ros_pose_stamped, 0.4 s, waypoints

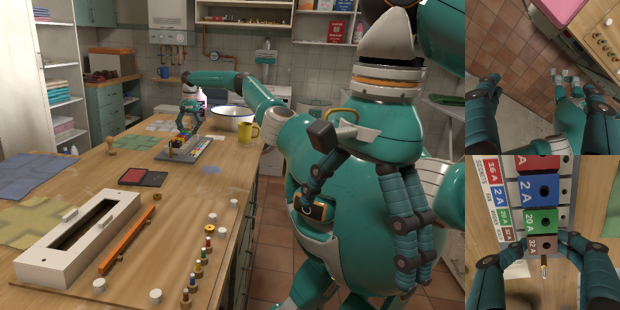R 162 -815 63, 0 -1 -100, 79 -62 1, 39, tips 0 -28 145, 12 28 146, -12 28 146. L 369 297 291, 0 0 -100, 0 -100 0, 126, tips 0 75 145, 12 -74 147, -12 -74 147. Base. Camera 626 487 485, -44 -82 -36, -89 46 5
right_pose: {position: {x: 0.1619, y: -0.8152, z: 0.0632}, orientation: {x: 0.899, y: 0.438, z: -0.001, w: 0.005}}
right_gripper: {position: 0.0389}
right_thumb: {thumb_x: 0.0000, thumb_y: -0.0282, thumb_z: 0.1450}
right_index: {index_x: 0.0115, index_y: 0.0277, index_z: 0.1463}
right_middle: {middle_x: -0.0115, middle_y: 0.0278, middle_z: 0.1463}
left_pose: {position: {x: 0.3691, y: 0.2968, z: 0.2915}, orientation: {x: 1.000, y: 0.001, z: 0.001, w: 0.002}}
left_gripper: {position: 0.1261}
left_thumb: {thumb_x: 0.0000, thumb_y: 0.0751, thumb_z: 0.1455}
left_index: {index_x: 0.0115, index_y: -0.0741, index_z: 0.1465}
left_middle: {middle_x: -0.0115, middle_y: -0.0741, middle_z: 0.1465}
base: {forward: 0.0000, left: 0.0000, turn_left: 0.000}

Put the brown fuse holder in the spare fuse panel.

right_pose: {position: {x: 0.1622, y: -0.8158, z: 0.0658}, orientation: {x: 0.899, y: 0.439, z: -0.001, w: 0.004}}
right_gripper: {position: 0.0442}
right_thumb: {thumb_x: 0.0000, thumb_y: -0.0316, thumb_z: 0.1450}
right_index: {index_x: 0.0115, index_y: 0.0305, index_z: 0.1463}
right_middle: {middle_x: -0.0115, middle_y: 0.0307, middle_z: 0.1464}
left_pose: {position: {x: 0.3695, y: 0.2954, z: 0.2919}, orientation: {x: 1.000, y: 0.001, z: 0.001, w: 0.001}}
base: {forward: -0.0001, left: 0.0001, turn_left: 0.000}
